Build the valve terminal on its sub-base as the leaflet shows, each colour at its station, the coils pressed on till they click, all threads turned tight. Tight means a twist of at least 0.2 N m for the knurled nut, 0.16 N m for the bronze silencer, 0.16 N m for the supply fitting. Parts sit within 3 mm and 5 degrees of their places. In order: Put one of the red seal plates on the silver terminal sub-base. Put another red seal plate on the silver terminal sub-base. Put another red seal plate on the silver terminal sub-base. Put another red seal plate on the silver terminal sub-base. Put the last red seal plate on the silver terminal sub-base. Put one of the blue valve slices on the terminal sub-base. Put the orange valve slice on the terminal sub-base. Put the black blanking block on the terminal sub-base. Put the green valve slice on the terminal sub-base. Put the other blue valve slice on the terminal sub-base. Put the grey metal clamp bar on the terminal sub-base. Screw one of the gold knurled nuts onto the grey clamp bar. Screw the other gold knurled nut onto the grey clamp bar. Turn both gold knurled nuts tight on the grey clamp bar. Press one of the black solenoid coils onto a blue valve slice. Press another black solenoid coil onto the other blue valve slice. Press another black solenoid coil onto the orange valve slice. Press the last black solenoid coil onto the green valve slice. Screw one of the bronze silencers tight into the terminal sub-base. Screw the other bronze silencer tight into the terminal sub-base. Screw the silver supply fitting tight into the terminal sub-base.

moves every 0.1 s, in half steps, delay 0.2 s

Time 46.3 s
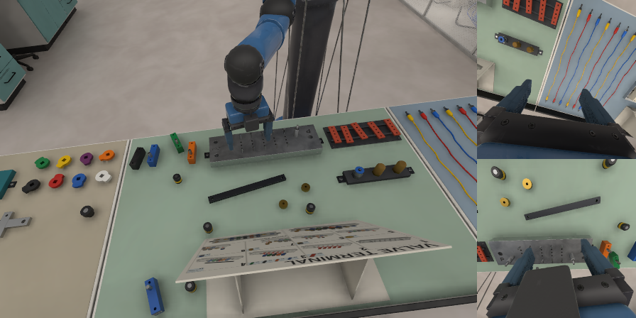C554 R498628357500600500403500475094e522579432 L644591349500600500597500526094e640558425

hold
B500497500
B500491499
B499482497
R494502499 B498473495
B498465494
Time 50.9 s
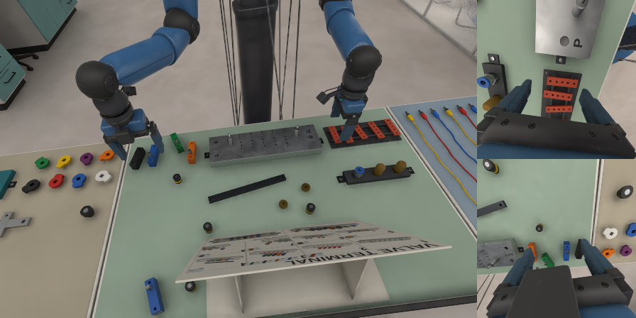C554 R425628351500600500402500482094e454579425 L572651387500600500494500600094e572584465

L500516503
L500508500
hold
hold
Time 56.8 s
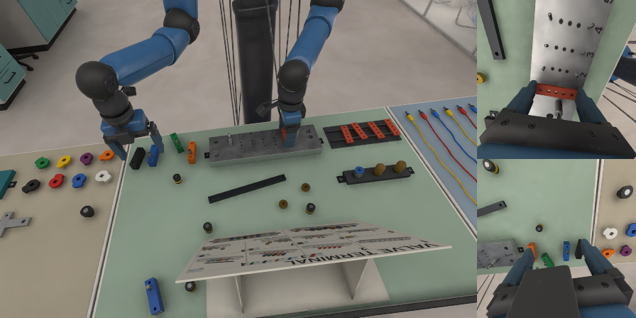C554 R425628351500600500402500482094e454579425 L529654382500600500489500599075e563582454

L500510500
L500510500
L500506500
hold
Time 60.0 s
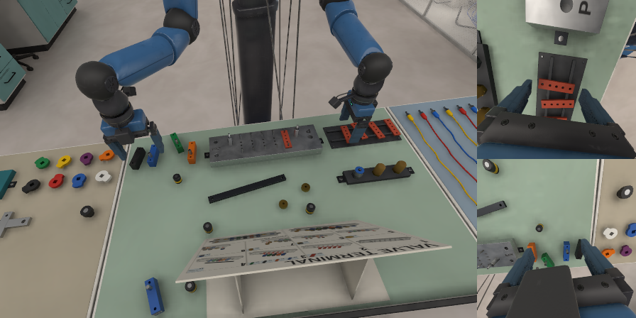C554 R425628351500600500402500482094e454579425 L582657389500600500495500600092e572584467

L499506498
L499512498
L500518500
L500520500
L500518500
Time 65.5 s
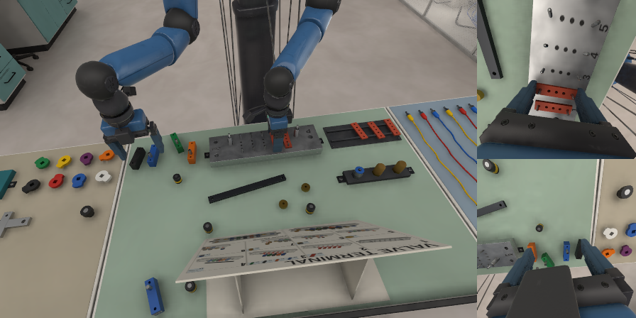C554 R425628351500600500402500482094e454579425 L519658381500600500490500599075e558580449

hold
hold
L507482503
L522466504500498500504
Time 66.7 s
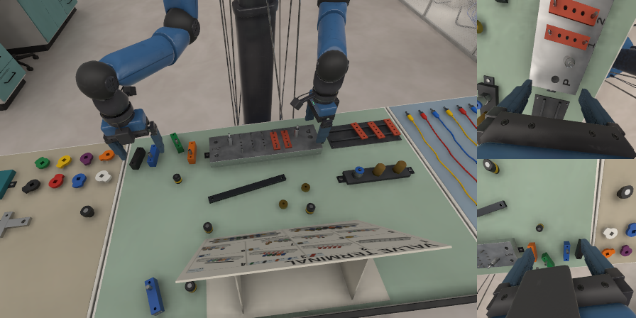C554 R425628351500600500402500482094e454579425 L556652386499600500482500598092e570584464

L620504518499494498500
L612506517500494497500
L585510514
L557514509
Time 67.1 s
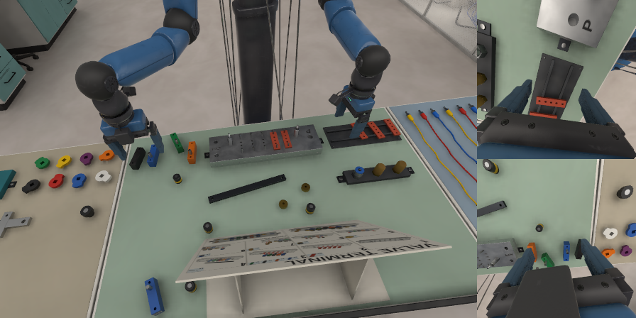C554 R425628351500600500402500482094e454579425 L582653390499600500477500597092e572585469

L529516504
L508516501500498500500
hold
L500502500
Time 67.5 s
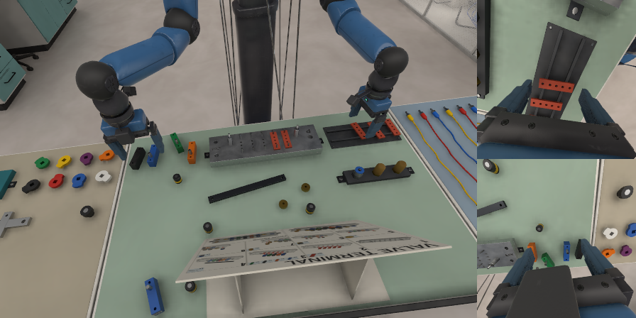C554 R425628351500600500402500482094e454579425 L593656392500600500476500597092e573585468

hold
hold
L502506499
L502512499
L502518499
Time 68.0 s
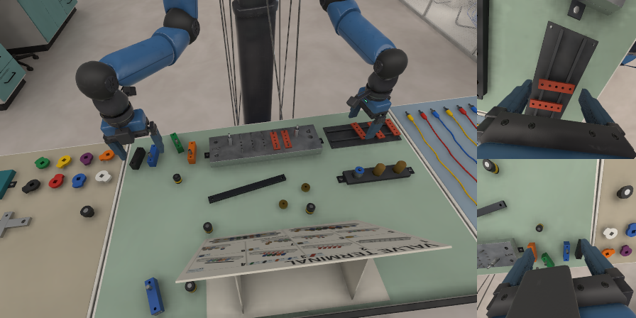C554 R425628351500600500402500482094e454579425 L593657392500600500475500597092e573585468

L500520500
L500518503
L501512502
L500506500
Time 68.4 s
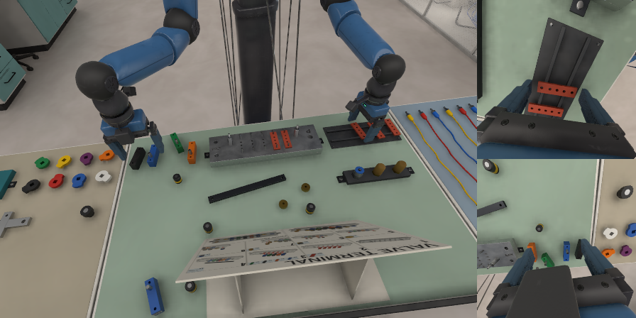C554 R425628351500600500402500482094e454579425 L593661392500600500475500597092e573585467

hold
hold
L500498500500498500472
hold
L501500502
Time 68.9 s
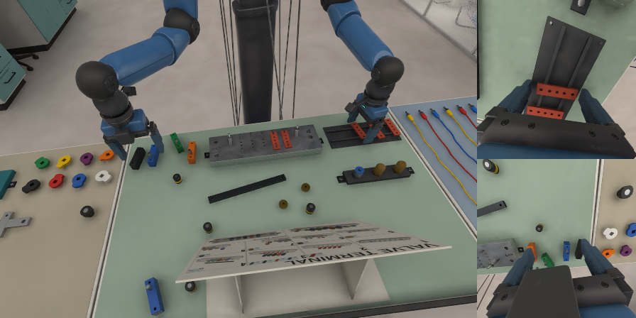C554 R425628351500600500402500482094e454579425 L593662392500600500475500597092e573584467

hold
hold
hold
hold
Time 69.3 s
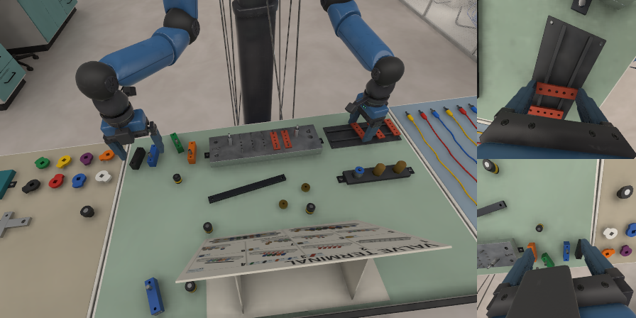C554 R425628351500600500402500482094e454579425 L593662392500600500474500597075e573584467

hold
L494480499500502500500
L483462497
L457450494500502500500
L428446492500504500500
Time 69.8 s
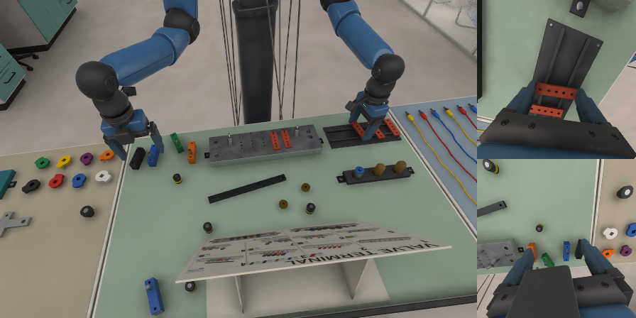C554 R425628351500600500402500482094e454579425 L592659392500600500475500597075e573585467

L406454488500506500500
L392464485
L385472483501506502500
L384476481501506502500
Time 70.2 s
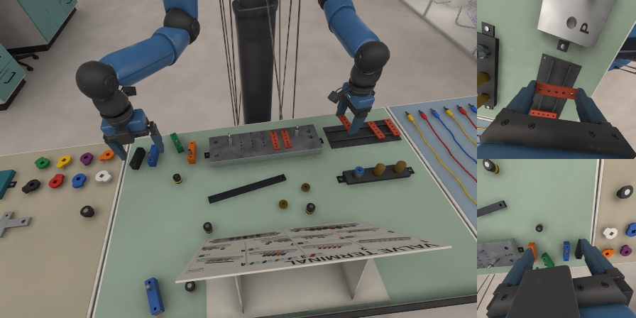C554 R425628351500600500402500482094e454579425 L575649389501600500478501598075e572585470

L384478481501506502500
L385478483501506502500
L385478483501506502500
L383480482500506500500
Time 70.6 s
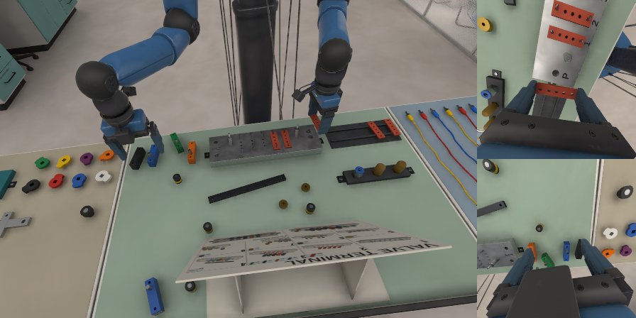C554 R425628351500600500402500482094e454579425 L550644386501600500482500598075e570584464

L383488482498506501500
L385498483500506503500
L401514484
L423530488501504502500
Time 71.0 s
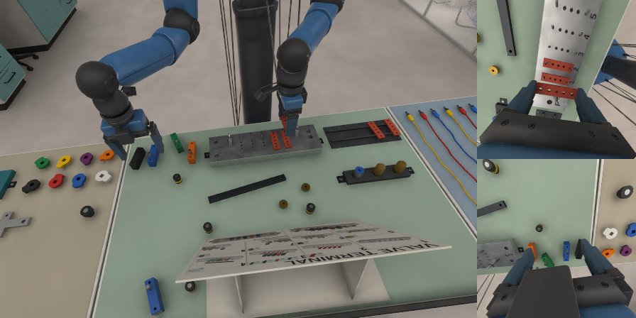C554 R425628351500600500402500482094e454579425 L525641382501600500487500599075e563582455

L453538492
L478538496498502501500
L494530499
L500518500
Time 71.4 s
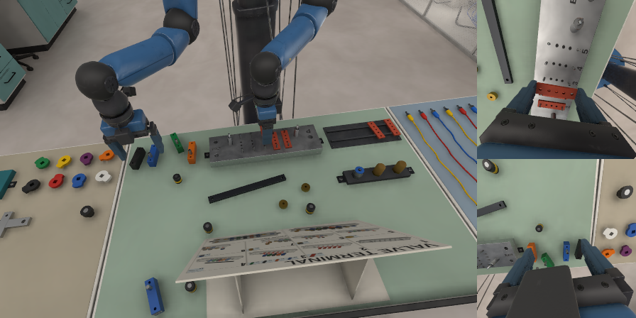C554 R425628351500600500402500482094e454579425 L510647380501600501489499599075e554579446

L500508500
L500502500
hold
hold
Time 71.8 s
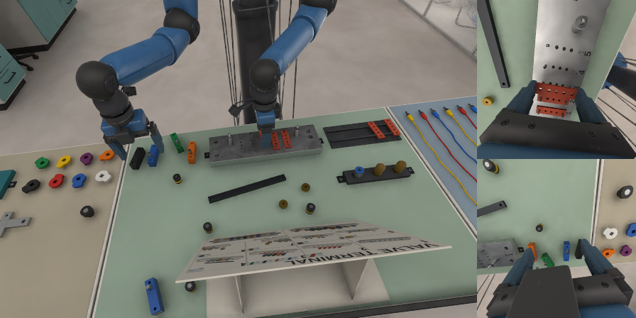C554 R425628351500600500402500482094e454579425 L510651380500600500490500599075e554579446

L501502502
L501506502
L501508502
L500508500
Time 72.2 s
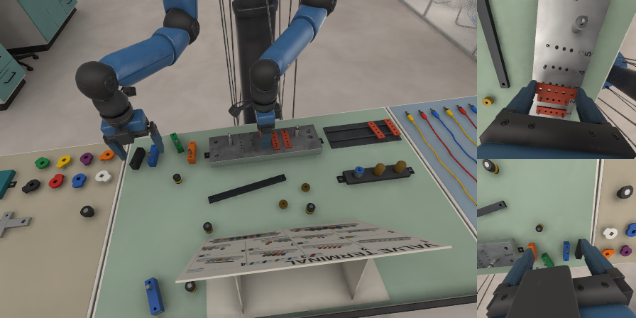C554 R425628351500600500402500482094e454579425 L510651380500600500490500599075e554579446

L500510500
L500510500
L500510500
L500510500
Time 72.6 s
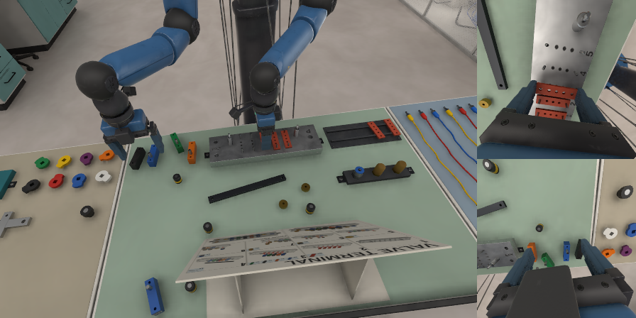C554 R425628351500600500402500482094e454579425 L510653380500600500490500599075e553579446

L500510500
L501510502
L501512502
L500510500
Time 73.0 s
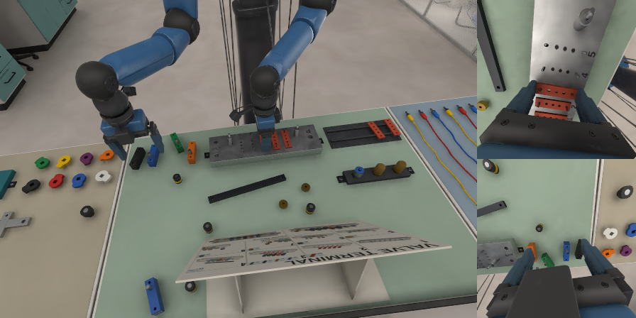C554 R425628351500600500402500482094e454579425 L510656380500600500490500599075e553578445

L500506500
hold
hold
L501502502500500500513
hold
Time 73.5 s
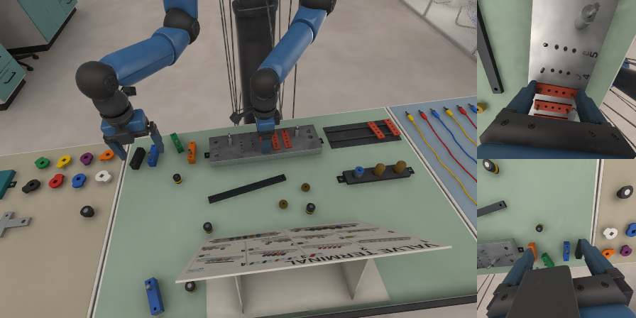C554 R425628351500600500402500482094e454579425 L510658380500600500490500599075e553578445

hold
L500500500
hold
hold
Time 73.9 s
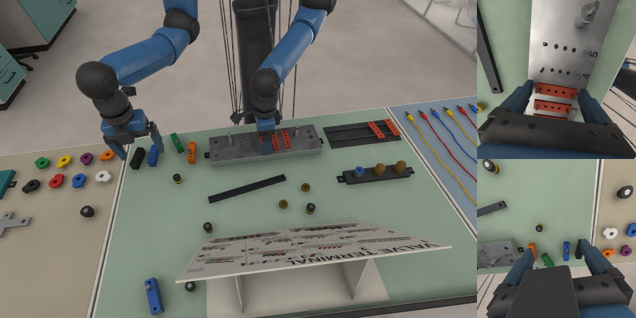C554 R425628351500600500402500482094e454579425 L510658381500600500490500599088e553578445

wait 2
L506482501
L520468503500498500504
L556468507
L591478512500498500500
L611490515500496500500
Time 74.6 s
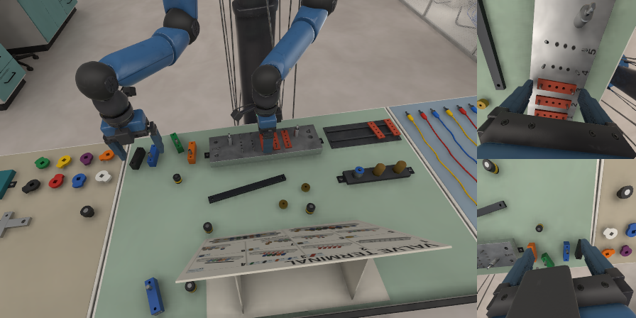C554 R425628351500600500402500482094e454579425 L512654381500600500489500599088e555579446

L621498515500496500500
L624502516500496500500
L624504516502494499500
L622506514500494497500
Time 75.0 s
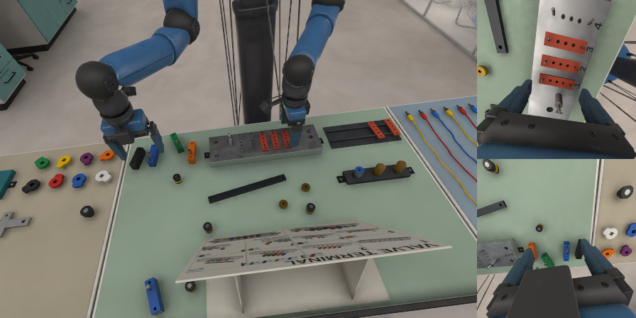C554 R425628351500600500402500482094e454579425 L535651383499600500487500599092e565583457

L622504514499496498500
L624504516499496498500
L625504515500494497500
L624504516
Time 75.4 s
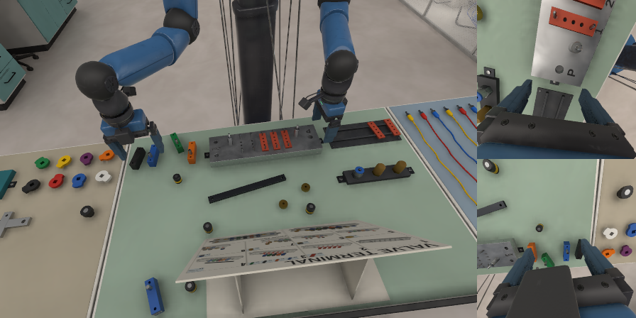C554 R425628351500600500402500482094e454579425 L561652386499600500483500599092e571584465

L622504514500496497500
L617504513499496498500
L606504511500496500500
L580510510
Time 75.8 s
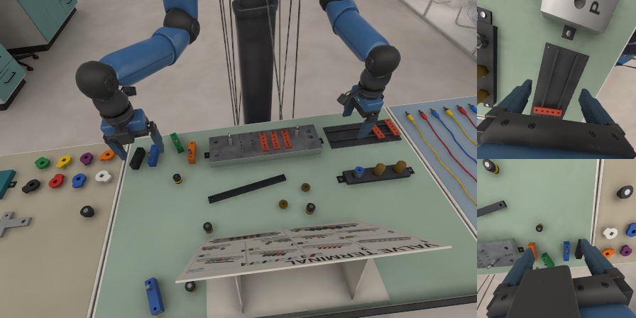C554 R425628351500600500402500482094e454579425 L588653390500600500480500598092e573585467

L552514508
L527516503500500497500
L508514501
L500508500
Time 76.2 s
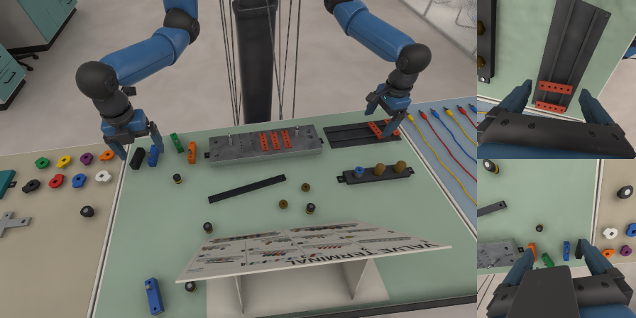C554 R425628351500600500402500482094e454579425 L606655392499600500478500597092e575584464

hold
hold
L500506500
L500512500
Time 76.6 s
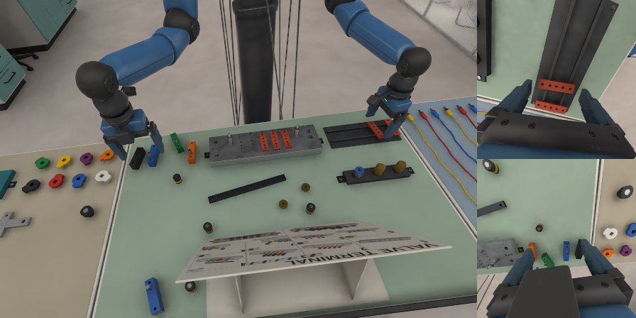C554 R425628351500600500402500482094e454579425 L607657392500600500478500597092e576584464

L500518500
L500520500
L500518500
L500512500
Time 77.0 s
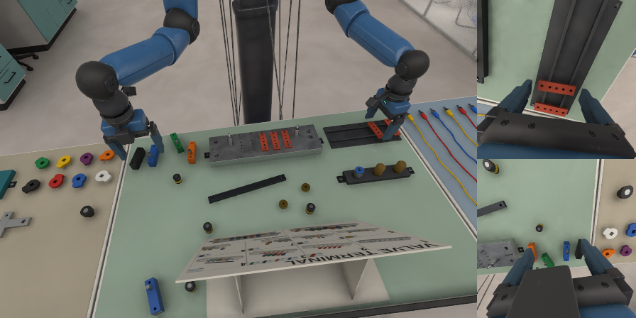C554 R425628351500600500402500482094e454579425 L607659392500600500478500597092e576584463

hold
hold
L500498500500500500472
hold
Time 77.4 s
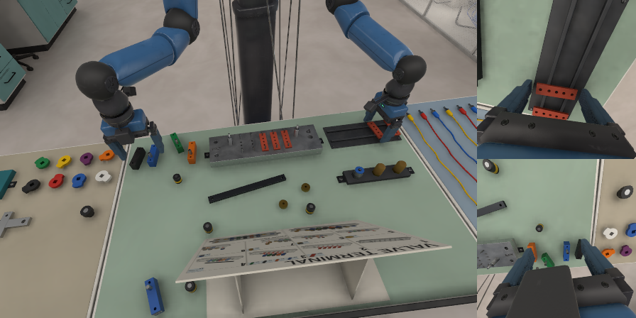C554 R425628351500600500402500482094e454579425 L607662392500600500478500597092e576584463

hold
hold
hold
hold
hold
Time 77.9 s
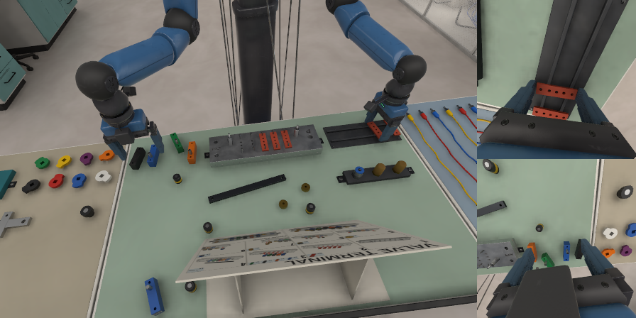C554 R425628351500600500402500482094e454579425 L607662392500600500478500597075e576584463

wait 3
L494480499
L482460498
L449450494500502500500
L415448491
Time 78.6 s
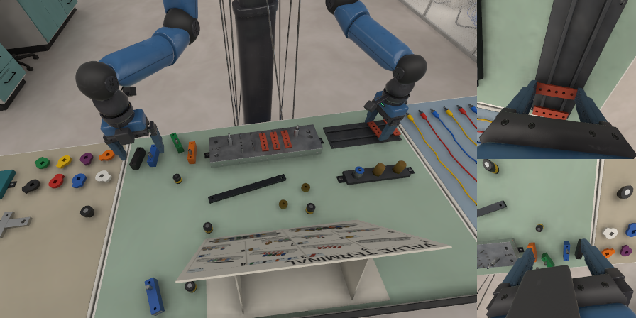C554 R425628351500600500402500482094e454579425 L607661391500600500478500597075e576584463

L394456489500504500500
L380468486
L376478484501504502500
L376482484501504502500
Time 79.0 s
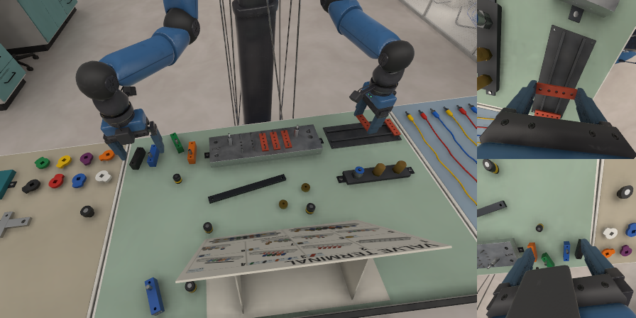C554 R425628351500600500402500482094e454579425 L590650390501600500480500598075e573585468

L375482482500504503500
L375480485500504503500
L375480485501504502500
L374480484501504502500
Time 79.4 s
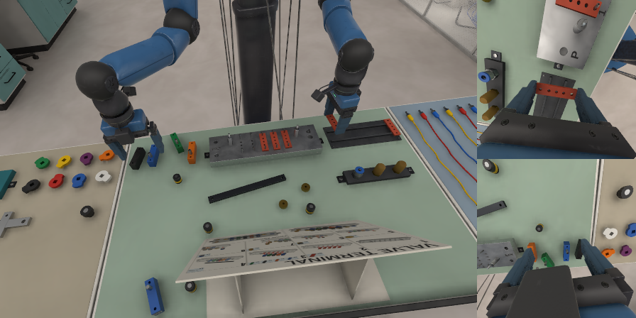C554 R425628351500600500402500482094e454579425 L563645386501600500482500598075e571584466

L374482484500504503500
L374484484500504503500
L374488484500504500500
L374496484500504500500
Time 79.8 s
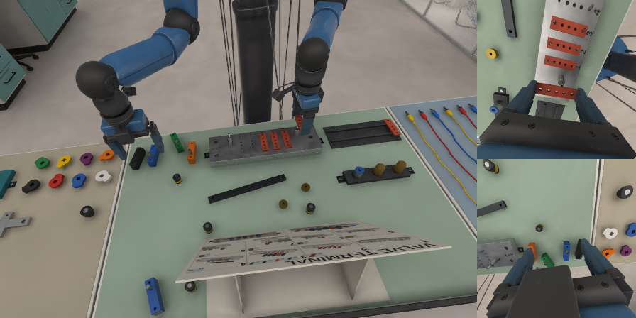C554 R425628351500600500402500482094e454579425 L536641383501600500486500599075e565583457

L386514484
L406530488500502503500
L439540494500502503500
L471542496
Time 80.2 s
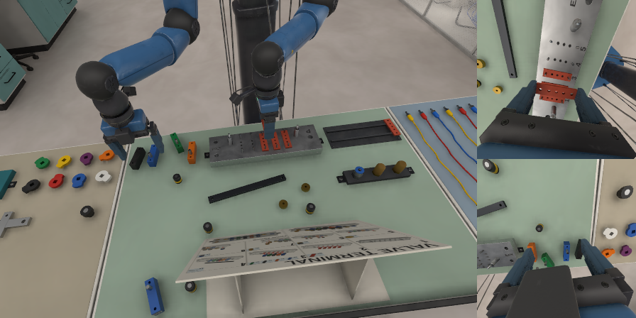C554 R425628351500600500402500482094e454579425 L509641380501600500488500599075e554579446

L492534499
L499520498
L500510500
hold
